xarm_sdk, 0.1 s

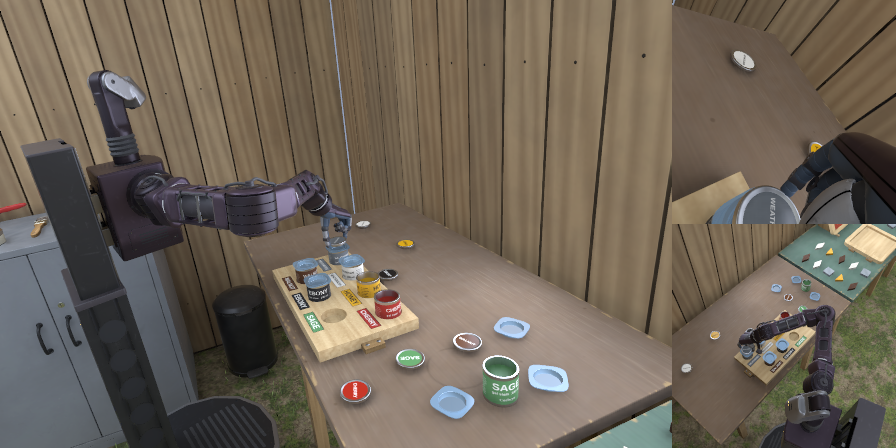R 450 -279 912, 0 0 -100, 99 15 0, 34, tips 12 7 105, 12 70 105, 5 37 59, -8 34 53, -18 33 48. Base. Camera -158 -1182 1374, 52 77 -36, 79 -59 -12
arm.set_servo_cartesian([450.0, -278.7, 911.8, -179.8, -0.1, 98.6])
arm.set_gripper_position(356)
arm.move_thumb(12.3, 6.9, 105.0)
arm.move_index(12.3, 70.0, 105.4)
arm.move_middle(5.2, 36.5, 59.0)
arm.move_ring(-8.3, 33.8, 53.0)
arm.move_little(-17.5, 32.9, 47.7)
base.move(0.0, 0.0, 0.0)

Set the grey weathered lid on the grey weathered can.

arm.set_servo_cartesian([450.3, -279.7, 907.4, -179.8, 0.0, 98.5])
arm.set_gripper_position(200)
arm.move_thumb(12.5, 9.4, 104.9)
arm.move_index(12.5, 67.5, 105.4)
arm.move_middle(5.2, 36.5, 59.6)
arm.move_ring(-8.3, 33.9, 52.8)
arm.move_little(-17.2, 32.9, 48.2)
